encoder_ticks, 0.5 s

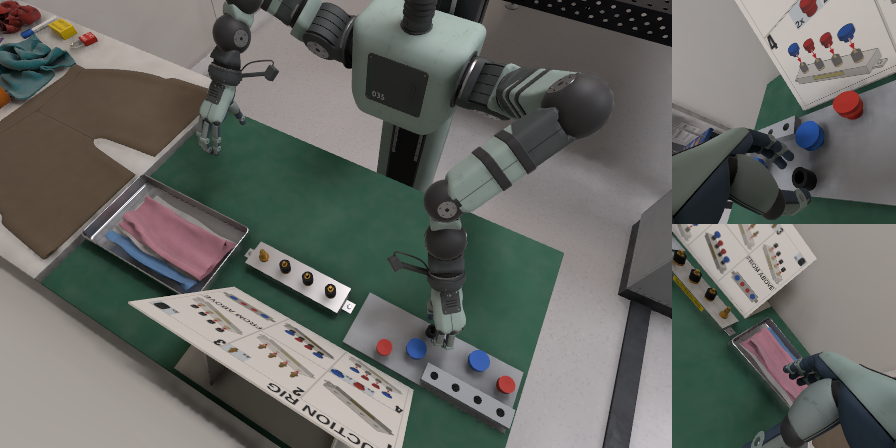R joints 156 56 56 129 72 -7 -21, 430 -247 176, -1 0 -100, 100 1 -1, 81, tips 12 -11 103, 18 88 105, 4 90 105, -11 90 102. L joints 136 27 28 106 56 6 17, 538 309 41, 0 0 -100, -75 -66 0, 34, tips 12 -16 104, 20 -62 105, 5 -63 105, -9 -34 55. Torso joints 617. Base. Camera 832 267 802, -45 -27 -85, -51 86 -1
3826,2685,2682,3520,2872,1968,1811,81,12,-11,103,18,88,105,4,90,105,-11,90,102,3594,2356,2363,3254,2687,2120,2243,34,12,-16,104,20,-62,105,5,-63,105,-9,-34,55,617,0,0,2048

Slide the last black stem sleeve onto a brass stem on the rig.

3826,2685,2682,3520,2872,1968,1811,81,12,-11,103,18,89,104,4,89,105,-11,90,102,3592,2352,2365,3251,2688,2118,2245,34,13,-16,104,20,-63,105,5,-63,105,-9,-34,55,617,0,0,2048
